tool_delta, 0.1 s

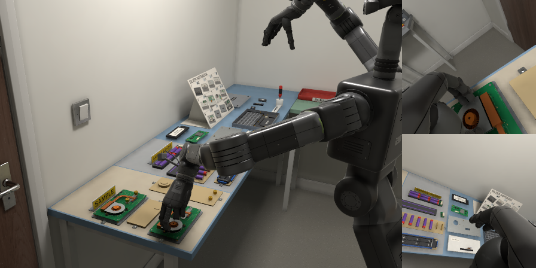R 285 174 1334, 0 100 0, -70 0 71, 96, tips 15 -12 123, 21 106 124, 4 106 125, -13 107 122, -28 104 102. L -79 687 969, -5 100 2, 39 0 92, 42, tips 15 -19 124, 24 -75 124, 6 -78 125, -10 -43 56, -22 -42 51. Base. Camera 725, 1 37 93, 100 -3 0

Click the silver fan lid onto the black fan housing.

R500500500 L500500501500500500485t500498500i500499500m500503500r500501501l500501502 B500500500
